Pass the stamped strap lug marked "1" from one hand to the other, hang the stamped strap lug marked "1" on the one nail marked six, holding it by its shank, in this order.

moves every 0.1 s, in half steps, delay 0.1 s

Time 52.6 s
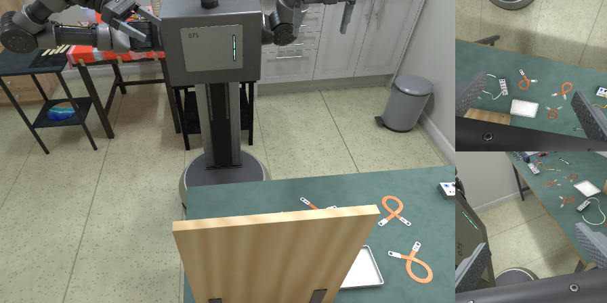C546 R442602474584550480480495402110e330606492 L555596444500600500600500504110e567540506

hold
B505500500
B518500500
B533500500
B541500500
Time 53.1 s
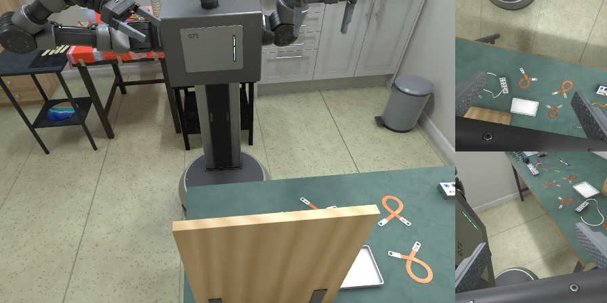C546 R442601471584550480480494402110e331606489 L556595441500600499600500504110e567540503

B537500500
B524500500
hold
hold
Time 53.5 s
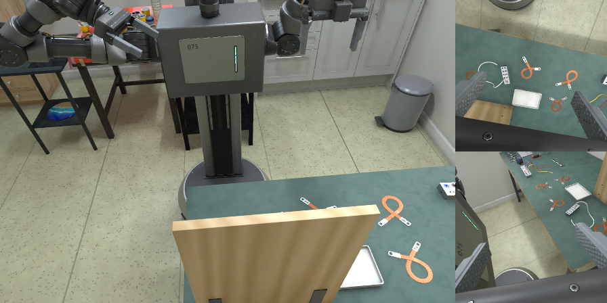C546 R443602453584550481480496402110e331606475 L556597423500600501600500504110e568540489

hold
hold
hold
hold
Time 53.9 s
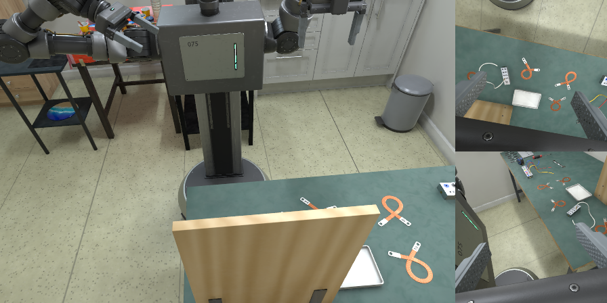C546 R443602457584550480480495402110e331606475 L556595427500600500600500504110e568540489

hold
hold
hold
hold
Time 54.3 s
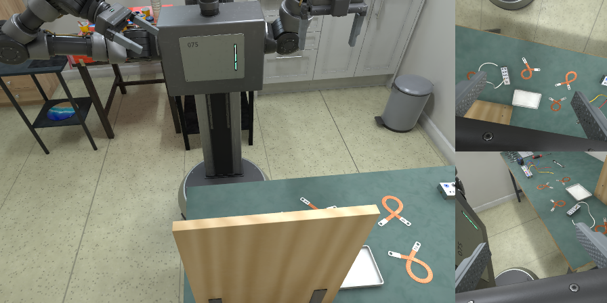C546 R443602457584550480480495402110e331606475 L556595427500600500600500504110e568540489

hold
L502522498500508498500
L504546500500516494494e534508500
L506574498501526492500e547516491
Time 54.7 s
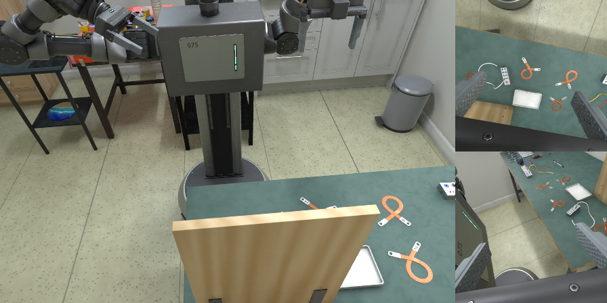C546 R443602456584550480480495402110e331606475 L556598426501600500600499501110e569540489

L508592493501532490490e551522480
L507604489501536490500e559534460
L507610489501538488496e557540448
L507608489501538488500e546542445
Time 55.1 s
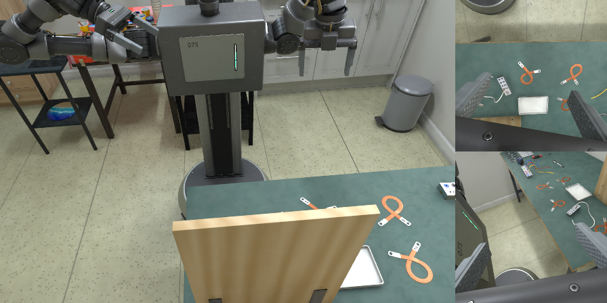C546 R443602456584550480480495402110e331606475 L558616424508600500598492480095e579544485

L507606491501538488496e540546439
L505598490503538490500e526542440
L503592488503540488496
L501584486503538488500
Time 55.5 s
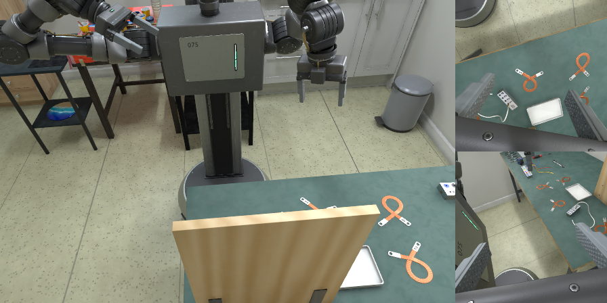C546 R443602456584550480480495402110e331606475 L559637422516599499588485455087e586553473

L499578484503538488496
L499568482503538488500
L499562482505538488496
L497556480505538488500
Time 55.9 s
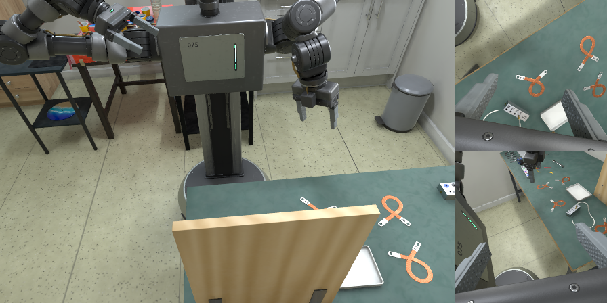C546 R443602456584550480480495402110e331606475 L559652419524597496572479433079e584558463

L495550478505538488496
L494544476505538488500
L492540476505538488496
L492536476505538488500
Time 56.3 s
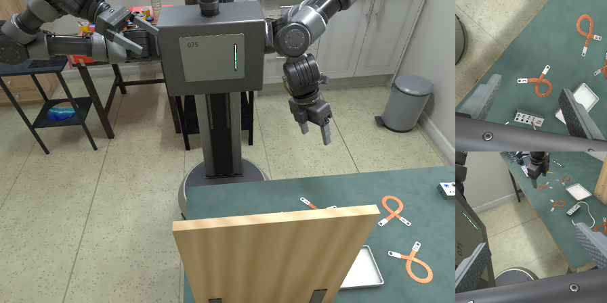C546 R443602456584550480480495402110e331606475 L558661415531595493550477417071e579562454

L492534476505538488496
L494534476507538487500
L494536476507538487496
L496538476507538489500e484532467
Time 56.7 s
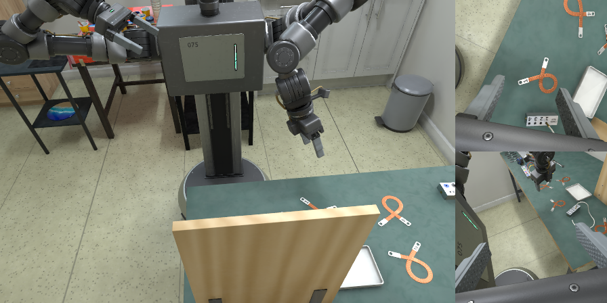C546 R443602456584550480480495402110e331606475 L557668410536592488525478406063e572566447

L496538476505538490495e496542464
L498540476505538490500
L500542478505538490495
L503546480505538490500
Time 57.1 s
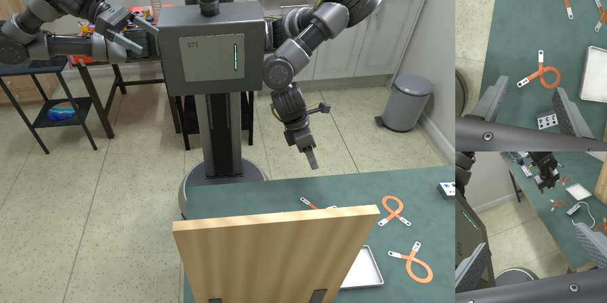C546 R443602456584550480480495402110e331606475 L556676405539590483499482402053e570573440

L503546480505540492496
L505548482507540491500
L507550481507538491496
L507552483505536492500e510548475
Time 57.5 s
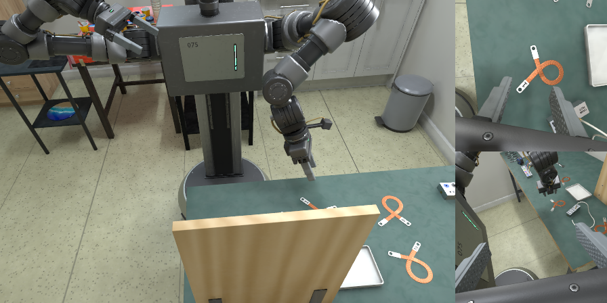C546 R443602456584550480480495402110e331606475 L557685402539589477472487405045e569580436

L505550486506534494497e518552477
L505550488504534494500e517548481
L503550488504532494500e515550481
L501550490503530492500e511550481
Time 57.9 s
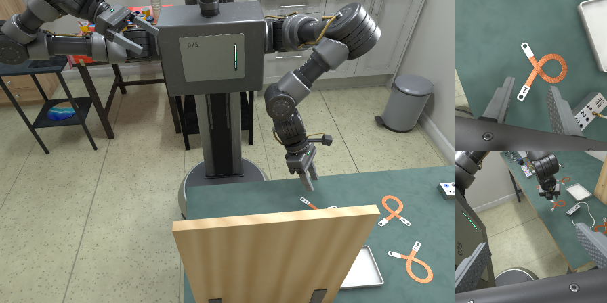C546 R443602456584550480480495402110e331606475 L558695399538588471450493414042e571589431

L499550490503528492500
L499550490503528492500e509552483
L499548492502526494497e519554487
L500542494502522496497e517546491
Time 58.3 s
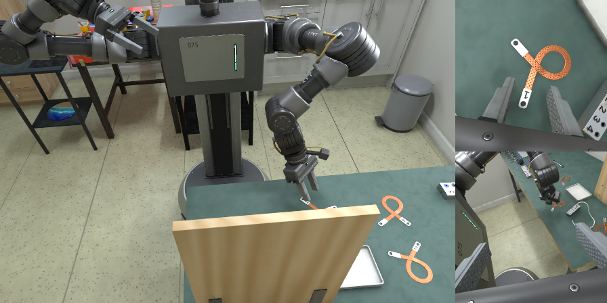C546 R443602456584550480480495402110e331606475 L558705396536587466434498425042e572599427

L502532496502516496497
L500518496
hold
L500500500
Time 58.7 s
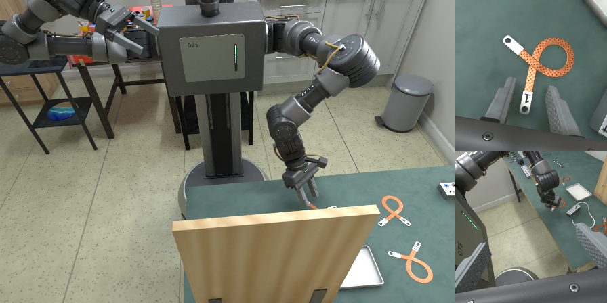C546 R443602456584550480480495402110e331606475 L558711396535586464427501431039e574606426

hold
hold
hold
hold
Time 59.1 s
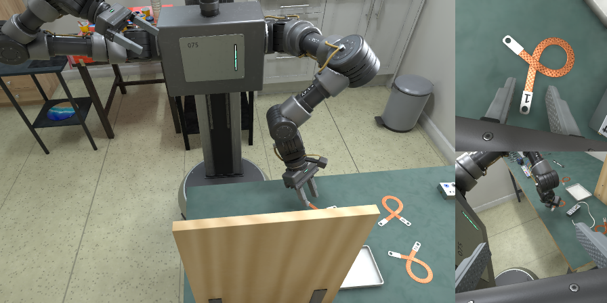C546 R443602456584550480480495402110e331606475 L558711396535586464427500431039e574606426

L500500500500502500494
L500504500
L500508502
L500510502498500500494
L500510500498498500494
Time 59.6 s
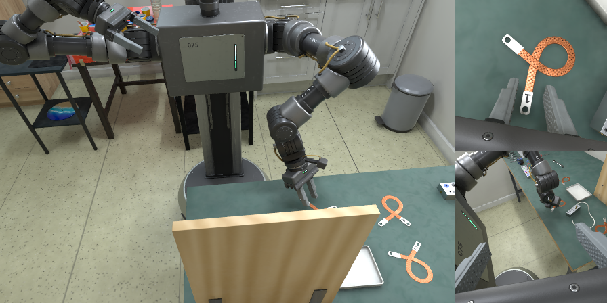C546 R443602456584550480480495402110e331606475 L558712396535586463427500432030e574607426

L500510500500500500496
L500512500500500500500
L502510502
L500510502
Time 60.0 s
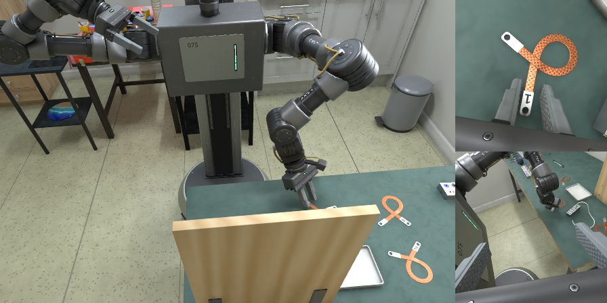C546 R443602456584550480480495402110e331606475 L558714396535586463427500432026e574609425

L500508500
L500508500
L500506500
L500500500
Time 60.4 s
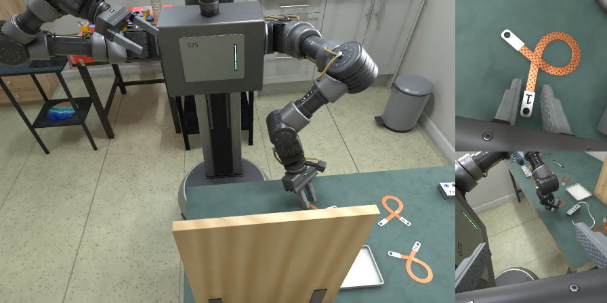C546 R443602456584550480480495402110e331606475 L558715396535586463427500432026e574610425

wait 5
L500500500500500500494
hold
hold
L500500500500500500494
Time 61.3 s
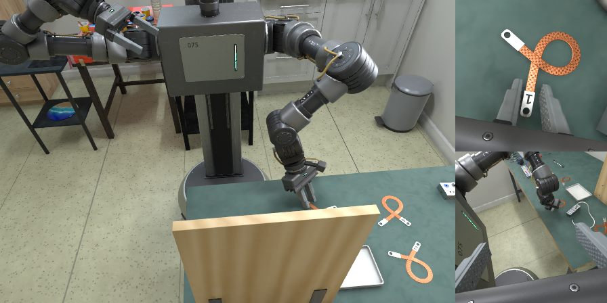C546 R443602456584550480480495402110e331606475 L558715396535586463427500432020e574610425

hold
L500500500500500500495
hold
hold
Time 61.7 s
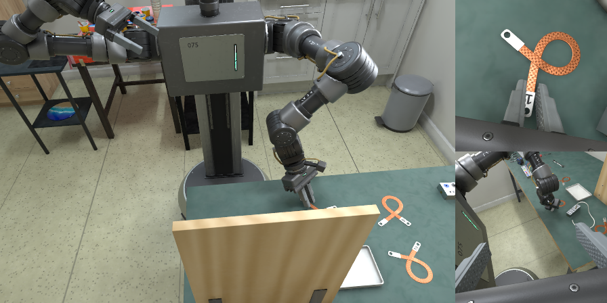C546 R443602456584550480480495402110e331606475 L558715396535586463427500432013e574610425

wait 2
R503496490504500502495 L502480500502500502500
R506492478506500506486 L504456498504500506500
R510490465511500509500 L506424496507500508500
R513488457513500511477 L506406496509500509500
